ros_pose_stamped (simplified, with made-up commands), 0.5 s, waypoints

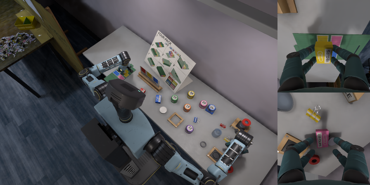R 458 -505 63, 6 -18 -98, 66 -73 18, 49, tips 19 -33 131, 19 33 131, -19 33 131, -19 -32 131. L 363 466 63, -1 26 -97, -100 -2 0, 35, tips 19 26 131, 19 -26 131, -19 -26 131, -19 26 131. Base. Camera -64 -312 1233, 28 40 -87, 73 -68 -8
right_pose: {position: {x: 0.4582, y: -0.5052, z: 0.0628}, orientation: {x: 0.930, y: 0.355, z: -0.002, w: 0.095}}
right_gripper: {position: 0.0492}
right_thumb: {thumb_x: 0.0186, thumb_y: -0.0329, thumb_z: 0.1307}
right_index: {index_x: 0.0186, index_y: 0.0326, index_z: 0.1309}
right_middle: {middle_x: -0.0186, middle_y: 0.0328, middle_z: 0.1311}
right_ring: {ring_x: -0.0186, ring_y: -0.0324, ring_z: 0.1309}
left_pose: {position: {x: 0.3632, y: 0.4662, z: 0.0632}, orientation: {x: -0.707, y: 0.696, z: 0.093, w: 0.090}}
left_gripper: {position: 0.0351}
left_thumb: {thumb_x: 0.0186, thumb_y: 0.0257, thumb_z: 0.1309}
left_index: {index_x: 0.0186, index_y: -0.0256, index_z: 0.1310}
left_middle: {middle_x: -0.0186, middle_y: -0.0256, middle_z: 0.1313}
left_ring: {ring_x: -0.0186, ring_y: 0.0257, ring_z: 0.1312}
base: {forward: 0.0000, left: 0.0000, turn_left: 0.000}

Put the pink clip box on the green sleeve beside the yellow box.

right_pose: {position: {x: 0.4605, y: -0.5053, z: 0.0232}, orientation: {x: 0.930, y: 0.355, z: 0.001, w: 0.093}}
right_gripper: {position: 0.0494}
right_thumb: {thumb_x: 0.0186, thumb_y: -0.0324, thumb_z: 0.1307}
right_index: {index_x: 0.0186, index_y: 0.0329, index_z: 0.1309}
right_middle: {middle_x: -0.0186, middle_y: 0.0325, middle_z: 0.1309}
right_ring: {ring_x: -0.0186, ring_y: -0.0328, ring_z: 0.1310}
left_pose: {position: {x: 0.3633, y: 0.4661, z: 0.0633}, orientation: {x: -0.707, y: 0.696, z: 0.093, w: 0.090}}
left_gripper: {position: 0.0203}
left_thumb: {thumb_x: 0.0186, thumb_y: 0.0184, thumb_z: 0.1293}
left_index: {index_x: 0.0186, index_y: -0.0126, index_z: 0.1275}
left_middle: {middle_x: -0.0186, middle_y: -0.0116, middle_z: 0.1276}
left_ring: {ring_x: -0.0186, ring_y: 0.0124, ring_z: 0.1275}
base: {forward: 0.0001, left: 0.0000, turn_left: 0.000}
